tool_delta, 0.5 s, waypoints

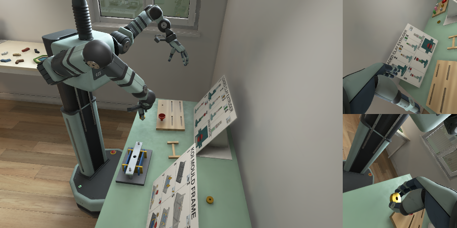R -116 668 859, 1 100 1, -31 -1 95, 24, tips 13 22 105, 18 59 107, 3 59 108, -9 34 56. L 60 462 1105, 0 100 0, -90 0 43, 81, tips 13 10 103, 18 -89 104, 3 -89 105, -11 -90 102. Base. Camera 792, 3 60 80, 100 -6 0

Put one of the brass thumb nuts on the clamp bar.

R573313490501501443485t500505499i500498500m500497499r500500500 L501499500500500500500 B500500500
